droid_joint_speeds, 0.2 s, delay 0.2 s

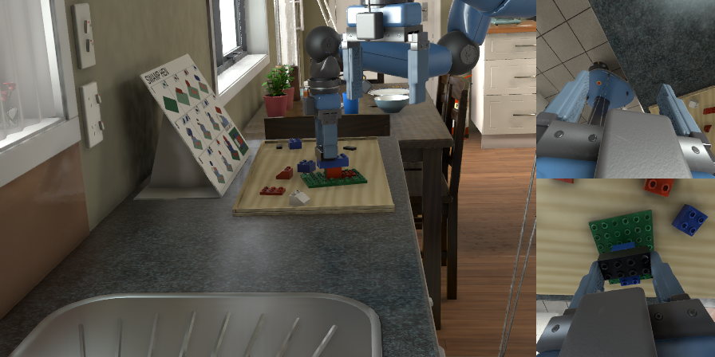R joints 7 14 91 0 -105 10, 519 -267 979, 0 0 -100, -29 -96 0, 62. L joints 1 50 65 0 -115 23, 687 222 1175, 0 0 -100, 41 -91 0, 94. Torso joints 837. Base. Camera 1273 1124 1342, -39 -88 -26, -91 42 -6

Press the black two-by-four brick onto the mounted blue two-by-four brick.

[0.00, 0.01, -0.01, 0.00, 0.00, 0.00, 0.18, 0.00, 0.01, -0.02, 0.00, 0.01, 0.00, 0.00, 0.000, 0.000, 0.000, 0.00]
